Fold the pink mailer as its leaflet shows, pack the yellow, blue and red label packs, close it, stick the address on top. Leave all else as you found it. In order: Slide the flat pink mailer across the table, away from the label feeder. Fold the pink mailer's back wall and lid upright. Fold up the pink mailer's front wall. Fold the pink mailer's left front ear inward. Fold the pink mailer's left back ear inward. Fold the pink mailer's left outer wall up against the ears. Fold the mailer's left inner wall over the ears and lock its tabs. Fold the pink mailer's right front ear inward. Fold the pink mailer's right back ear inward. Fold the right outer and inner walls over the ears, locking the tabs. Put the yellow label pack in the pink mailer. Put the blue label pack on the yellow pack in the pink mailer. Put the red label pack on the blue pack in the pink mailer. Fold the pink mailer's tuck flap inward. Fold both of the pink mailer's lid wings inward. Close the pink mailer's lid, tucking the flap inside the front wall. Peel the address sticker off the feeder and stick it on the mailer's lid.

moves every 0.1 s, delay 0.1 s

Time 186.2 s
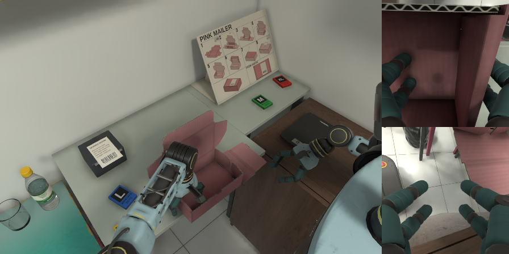C546 R572694381431572494460468586049t519466631i519531632m481531632r481469631e657646326 L491694356499600500424499436082t519549631i519450631m481451631r481549631e468631284

R489549493522510497500 Li500512502
R486536500516507497500
R484521508
R483509514i500501500m500501500
R484500517500500500500 Lm500501500
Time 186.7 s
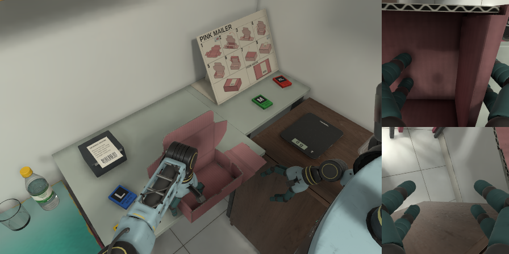C546 R567711380434572521469448580071t519456631i519543631m481543631r481456632e649650311 L491694356499600500424499436082t519549631i519451631m481445631r481549631e468631284

R487484513492497501500 Lm500507501
R491467508484494501500 Li500510503m500508501
R491453502480491499500 Lm500508501
R487447499480490494500 Lm500507500
R479447495484492486500i500504500e503505567 Li500509503m500507500
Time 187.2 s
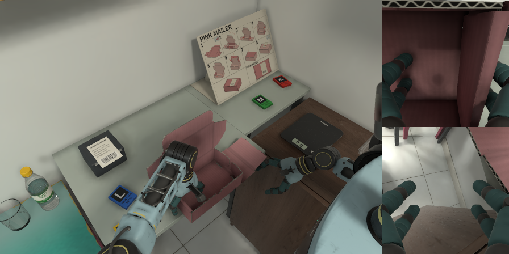C546 R563704383433573511466457584069t519456631i519541631m481544631r481456631e649654320 L491694356500600499424499435081t519549631i519452630m481446631r481549631e468631285

R471451492490496479500e494507581 Lm500507500
R461460490496503476500i500505499e479511586 Li500508504
R454469490501508476500i500504499e460515584 Lm500504501
R450477496504507481500
R450481502507502487500 Li500508503m500499501
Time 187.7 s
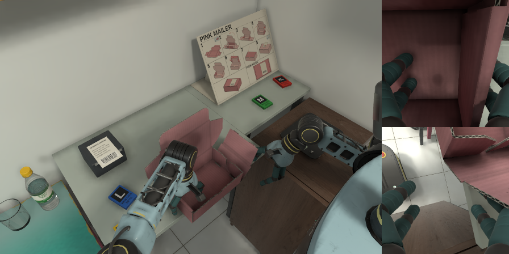C546 R552687380452587498456478587073t519456631i519545631m481544631r481456631e645658348 L491693356500600499424499435081t519549631i519452631m481453631r481549631e468631284

R458485505512491497500 Li500508503
R468487504516479505500i500501500 Lm500498500
R475491498518469503500
R476494493519463495500i500500501 Li500508502m500498500
R471496485519460487500
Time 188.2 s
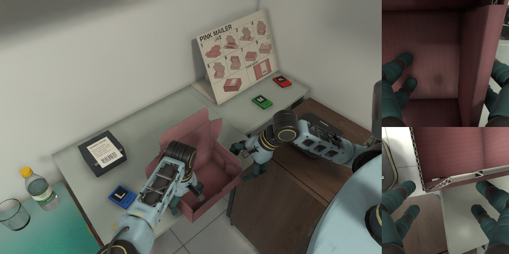C546 R538681381458590507445468577073t519456631i519545631m481544631r481456631e631659365 L491693356500600499424500435079t519549631i519454632m481452631r481549631e468631284

R469500481518462480500 Li500498502
R475507486509472475500i500496500 Li500496502
R483511493499483472500i500495500e439494526 Li500496502
R490514498491492470500i500496500e442487526 Li500497502
R492514501487497470500i500498500e447482525 Li500496502
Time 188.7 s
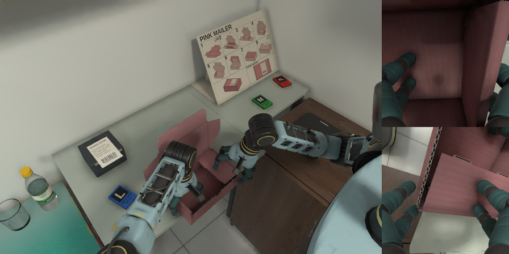C546 R528682375480598509411478540073t519456631i519545631m481547631r481456631e607657379 L491693356500600499424499435077t519549631i519456631m481451631r481549631e468631284

R496511503489500477500m500495501e462485517 Li500495502
Rm500493501e478490509 Li500495502
Rm500493501 Li500494502
Li500493501
Rm500493500 Lm500501500
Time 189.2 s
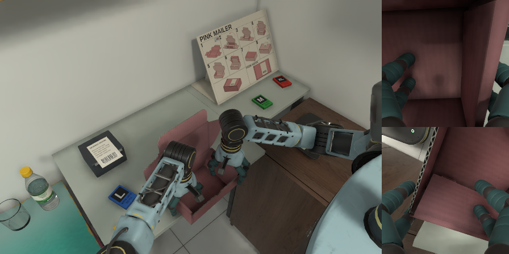C546 R527685375503600500408503539072t519456631i519544631m481547631r481456631e598653383 L490693356500600499423499436078t519549631i519455631m481450631r481549631e468631284

Li500492501
R501503501499498500500m500492500 Li500492501
R504505500499488500500m500492501e507490510 Li500491501m500502500
R507508500499476501500e513478520
R510508502499466502500m500493501e518468526 Li500490501
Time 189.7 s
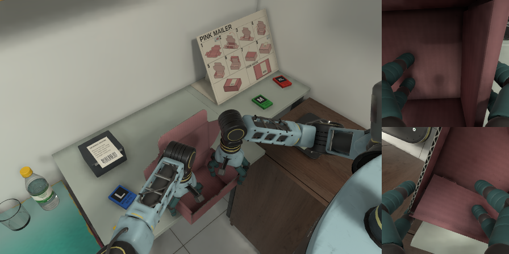C546 R527685375504600500406504533072t519456631i519544631m481544631r481456631e598652384 L490694356500600499423499436079t519549631i519454631m481450631r481549631e468631284

R511508505499460503500e521470522 Li500489501m500502500
R510507508498458505500m500496500
R507506511497457506500 Li500488500
R502506514496457507500m500498500 Lm500500501
R498506517496457508500 Li500487500m500499500
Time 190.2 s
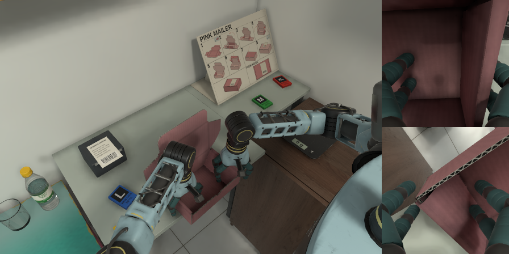C546 R530688377498600500402498481072t519456631i519544631m481541631r481456631e605642392 L490693356500600499423499436079t519549631i519454631m481452631r481549631e468631284

R492506520495458510500m500499500
R489505521494460512500m500501500 Li500486500
R490504517495471510500e505499500
Rm500501500 Li500486499
R498502506498493503500m500501500 Li500485499
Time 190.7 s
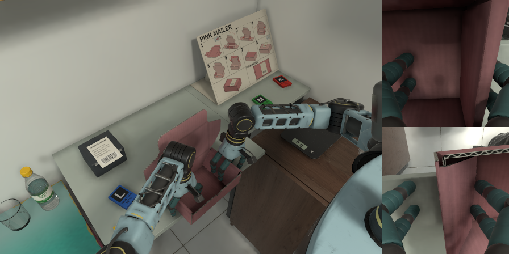C546 R527689383488599490425484436072t519456631i519544631m481542631r481456631e609639393 L490693355500600499423499436080t519549631i519453632m481451631r481549631e468631284

hold
Rm500501500 Li500485499
Li500484499
hold
Li500484498
Li500483498
R502501501
R503501501 Li500483498
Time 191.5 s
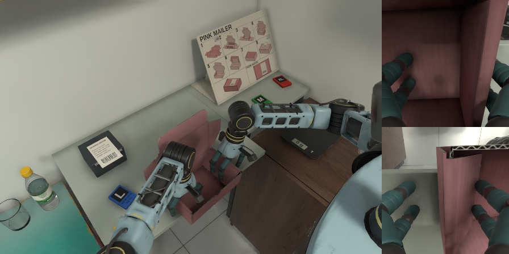C546 R526689384487598488428482433072t519456631i519544631m481544631r481456631e610640393 L490694355500600499423499436081t519549631i519452631m481450631r481549631e468631284

Li500483498
Lm500501501
Li500482498
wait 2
Rt500519500i500501500m500501500r500514500 Lm500502501
Rt500515502r500511501 Li500482498
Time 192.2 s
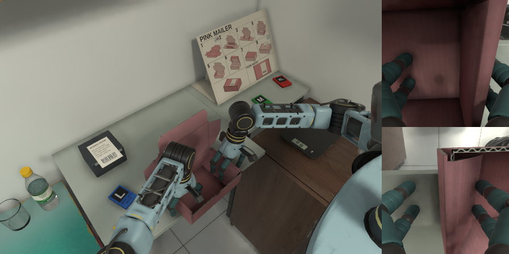C546 R526689384487598488427482434072t519456631i519544631m481544631r481456631e610639393 L490694355500600499423499436081t519549631i519452631m481450631r481549631e467631284

Rt500514502i500487500m500486500
Rt500513501i500489501r500508501 Li500481497
Rt500515500i500492502r500508501 Lm500502500
Rt500516499i500496502r500509501
Rt500513498i500497501r500509500 Li500494499m500504501
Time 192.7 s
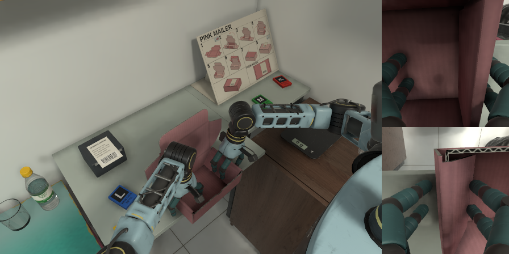C546 R527690384487598488427482434039t519482633i519537632m481536631r481471633e610639393 L491694356499600500423499436095t519549631i519437629m481450630r481549631e468631284

Rt500511498i500496501r500510500 Li500501501m500503502
Rt500516495i500495500r500510499 Li500506502m500503503
Rt500518494i500496501r500510499 Li500509502
Rt500520492r500510499 Li500511502m500502504
Rt500521490r500509498 Li500513502
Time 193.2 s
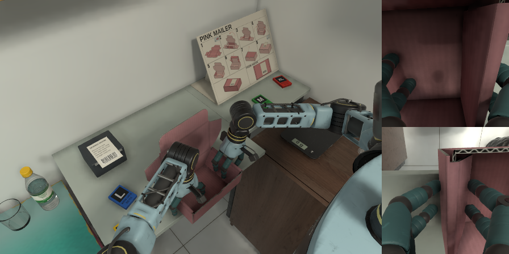C546 R528690385487598488428483433028t519490632i519535634m481534631r481484632e610639393 L491694356498600501423499436095t519549631i519438630m481452629r481549631e468631284

Rt500520489 Li500514501
Li500513501
Li500513501m500499503
Li500511501m500498503
Li500510501m500496503
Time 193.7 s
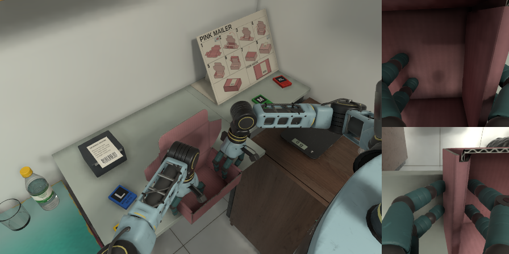C546 R528690385487599488428483433024t519495631i519535634m481534631r481491631e610639393 L491694356498600501423499436085t519549631i519448630m481455631r481549631e467631284

Rt500499501i500492497m500500499r500504501 Lm500496502
R497497500 Lm500495502
R499498501t500502499i500489497m500496500r500502499 Lm500494501
R501499503t500514493i500478494m500481497r500517490 Li500505501m500494501
R503500504t500523486i500466488m500468490r500530480 Li500504501
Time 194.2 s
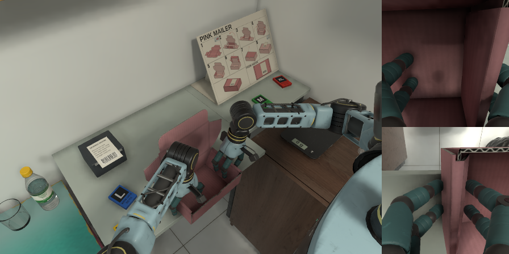C546 R528690384487598488428483433024t519491632i519531632m481533631r481491633e610639393 L491693356498600501424499436080t519549631i519453631m481453632r481549631e467631284

R503499504t500525484i500463484m500465486r500533476 Lm500495501
R503499504m500468487 Lm500494501
Rr500530478 Li500504501
R502498504i500470487m500473489 Lm500494500
Rt500519488i500474489m500477490r500527480
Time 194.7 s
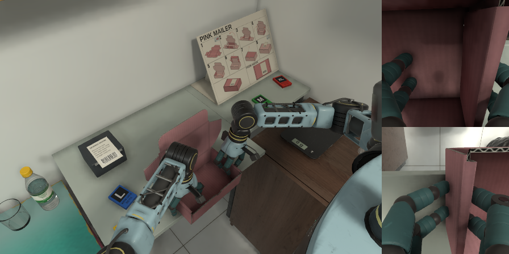C546 R529690385487598488427482433003t519499628i519518629m481519628r481499628e612639393 L491693356498600501423499436081t519549631i519452631m481452632r481549631e467631284

Li500504501
hold
Li500504501
Rm500475488 Lm500494500
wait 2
L501514498
L501510498m500494500
L501493498
